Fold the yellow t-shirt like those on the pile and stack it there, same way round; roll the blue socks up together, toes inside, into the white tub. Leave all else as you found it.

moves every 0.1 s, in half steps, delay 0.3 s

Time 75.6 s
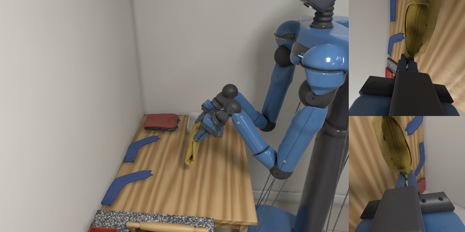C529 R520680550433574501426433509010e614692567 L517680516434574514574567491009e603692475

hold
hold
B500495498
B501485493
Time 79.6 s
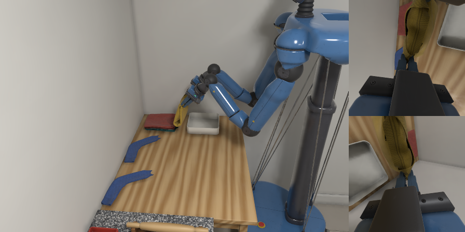C529 R509680640433573517428432513010e611686630 L502680607436572528572568488009e588686549

R443500525506500505500 L447498526506500505500
R443500525505500503500 L447498526
R441500526505500503500 L445500527504502505500
R439500526504502505500 L443502525504502505500
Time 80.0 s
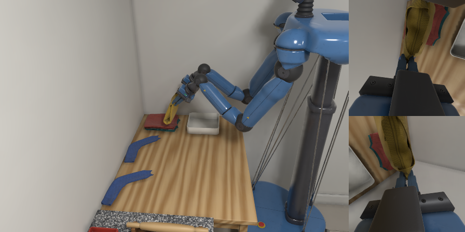C529 R495680647432571519429430510010e602682632 L489680614435570530571570491009e580682554

R437502527504504507500 L441504526504502505500
R437504527506504507500 L441502526506504505500
R439504526506504505500 L445504525506504505500
R443504525504506505500 L447504524504504505500
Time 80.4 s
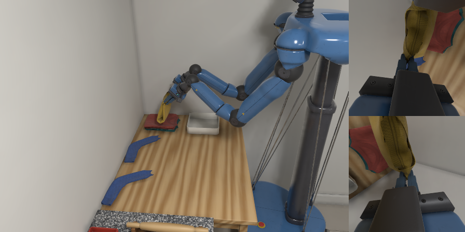C529 R482681653431569522431428508010e593676634 L476681620433567532569572492009e573676558

R448506522504506505500 L450506521502504506500
R453506518504504505500 L455506517504504505500
R459508516504504505500 L461508516504504505500
R470508513 L470508513
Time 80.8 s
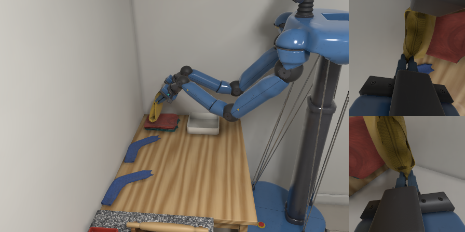C529 R468682659430566527434426508010e585669636 L463682626432564536567574493009e565670561

R478508509 L479510508501502502500
R485512505 L487512504
R490516503502500499500 L490516503502500499500
R494520500501500498500 L492520500501500498500
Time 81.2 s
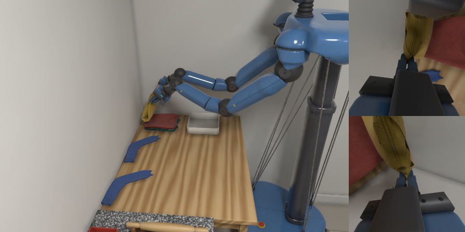C529 R459684663429563530436424508010e578663637 L454684629432562538564576492009e560664563

R494524500499500496500 L494522500499500496500
R496526499499500496500 L498526499498500494500
R500526500500500494500 L500526500500500494500
R504526499500500494500 L504526499500500494500
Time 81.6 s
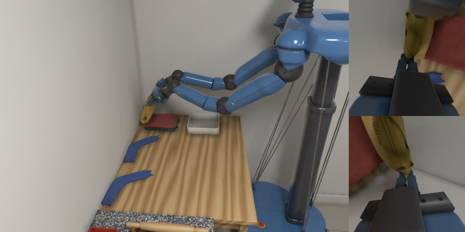C529 R456688664429564531435424507010e576660637 L452688630432562539565576492009e558662564

R508526498500500492500 L508526498498500494500
R512530499499500490500 L514528498500500492500
R516530497499500490500 L518530499499500490500
R520528498499500490500 L518530499499500488500
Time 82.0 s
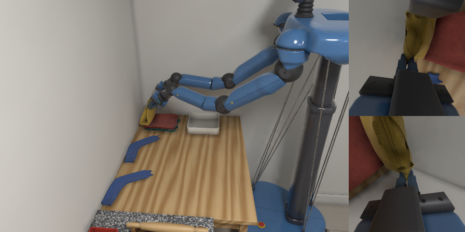C529 R455694664432567530432427508010e575658637 L451694630435566539569572492009e556661564

R520528498499500488500 L520528498499500488500
R522528498499500488500 L522526498499500488500
R524528497498500486500 L524528497498500486500
R526528496497500484500 L526528496497502484500
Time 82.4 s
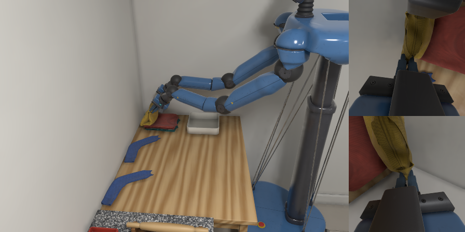C529 R459701664438573530426433508010e575658637 L455701630441571538574567491009e557661564

R527524498497500484500 L528526496499502484500
R529524498499500484500 L528526496499500484500
R528524496499500484500 L528524496497500484500
R528524496497502484500 L529524498497500484500
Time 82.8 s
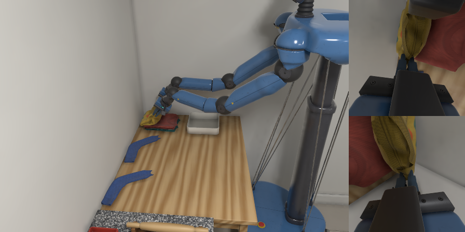C529 R464707663446579529419442509010e575658637 L460707629448577537581558490009e557661564

R528524496497502484500 L529524498497500484500
R526522496499500484500 L526522496497500484500
R526522496499498484500 L526522496497498484500
R526522496497500484500 L526522496497498482500
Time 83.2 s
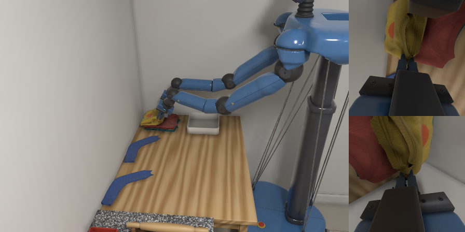C529 R470713662456586528413452511010e575659637 L466713629458583536587548489009e557662564

R525520499497500484500 L524520497495500485500
R515510500499500490500 L514510498497500490500
hold
R502500499
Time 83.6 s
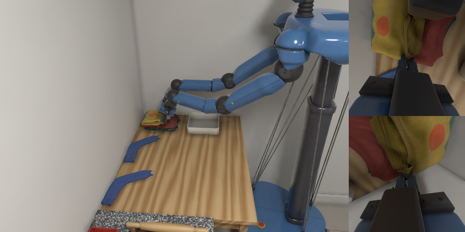C529 R476718661467591526408463511010e574658637 L472718628469589534593536489009e557661564

hold
L502500499
R506506498499500496500 L506506500499500496500
R512512499500500492500 L512512499496500493500
R515514500499500490500 L514512498495500491500
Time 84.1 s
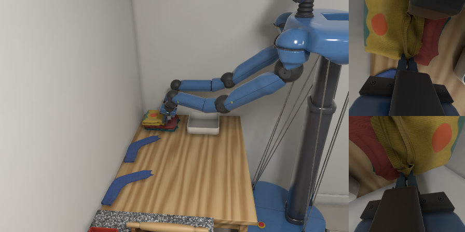C529 R478720661471592526406467511010e574657637 L474720628473590533594532489009e556660565

R515514500499500490500 L516514497495498491500
R516516499499500490500 L516514497495498491500
R516516497500500492510 L514514498497500490510
R514516498500500492500 L510512499498500492503
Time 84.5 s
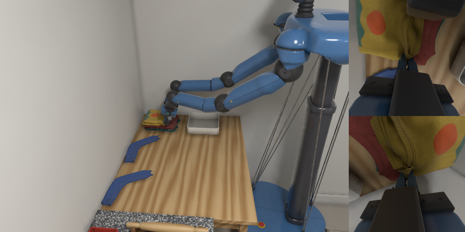C529 R480722661476594525404473511010e573656638 L476722627477593530595527488009e556659565

R512518499499500490512 L508512498498500494513
R515520500 L510512499498500494500
R515514500500500494513 L512514499498500492522
R515514500500500492500 L514514498
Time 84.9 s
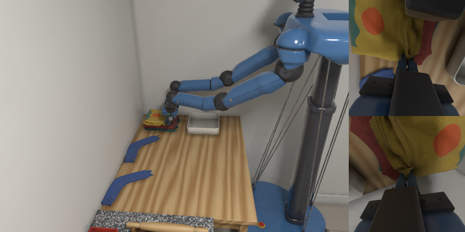C529 R481723661480595525404476512011e572654638 L478724627481594529597523489009e555657566

R515514500500500492510 L515512495498500492532
R516514499 L516512497
R515512500498500494510 L514510498498502494525
R515510500498500494500 L514510498498502494500
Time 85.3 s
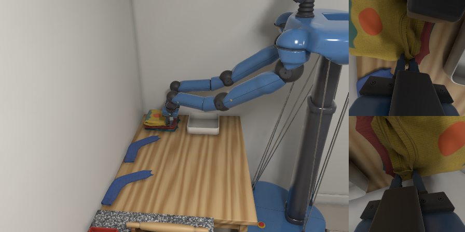C529 R484724661484596525403480512036e572654638 L480724627484594528597520489019e555658566

R513508500500500494510 L512508499498500494510
R515508500500500494500 L516508497
R515510500500500494500 L514508498499500496500
hold
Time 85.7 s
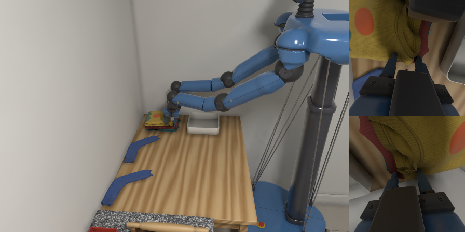C529 R486725660486596524402483512055e573656638 L482725627487595528598516488056e555658566

hold
hold
hold
hold
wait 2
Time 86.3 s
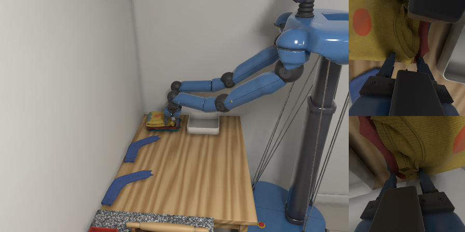C529 R488725660488596524402485511060e573657637 L484725626489596528598514489059e556659566

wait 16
R504498501499500498496 L502498501498500499500
R502486501499500498492 L502488501496500499497
R500476500 L499478504496500501500
R498472499499500498477 L497476505496500501485
R491482498 L493482506496500499500
R484494501500500500477 L490494507498500499477
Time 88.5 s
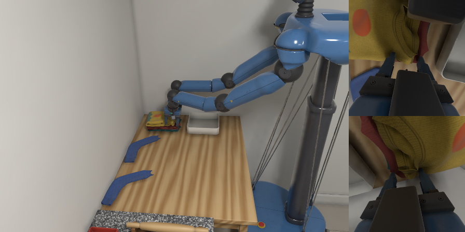C529 R488723660489596524402486511060e574658637 L484723627490596525598514488060e556659566

R480500502498500501500 L488500508498500499500
R480502502 L489502505498500499500
R488506501498500501500 L493506504
R498512499 L500512500
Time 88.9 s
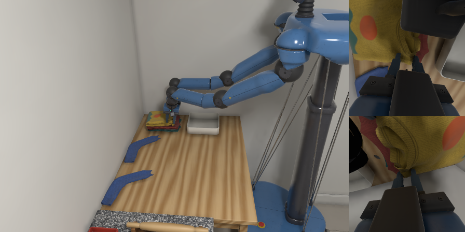C529 R486720660489597523402486511022e572654638 L483720628490597523598513488034e554655569

R502514499 L502512499499498498500
R502516499 L501512498
R500516500 L498512501499500498500
R500516500 L498514501
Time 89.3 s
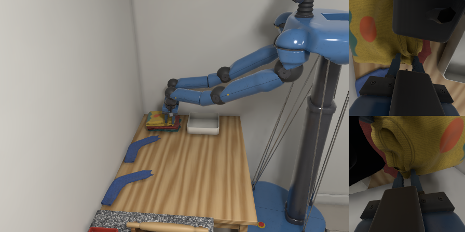C529 R484722660489597522402486512022e568648638 L482722629491597522599512488034e552650571

L500512500
R502512499499500498505 L500510500499500498504
R502514501 L502510499
R506514500501500496511 L504510499499500498508
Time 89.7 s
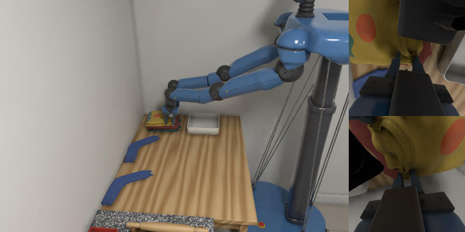C529 R484723660488597522402485512023e567646639 L482723629492597522599511488034e549645572

R508512500500500494500 L506510498
R508512500498500494508 L506510498499500496512
R509512502498500494500 L506510498
R509510502500500494506 L506510498499500496505
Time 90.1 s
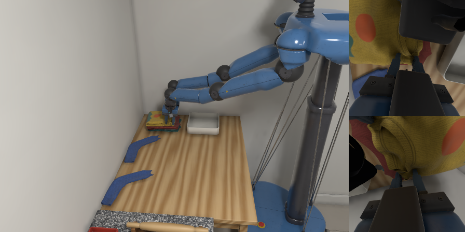C529 R484723660489597522402487512033e567646638 L482724629492597522599510489040e549645572

R511510501500500494500 L508510498
R509510502500500494506 L506510498499500496500
R511510501
R511512501498500494500
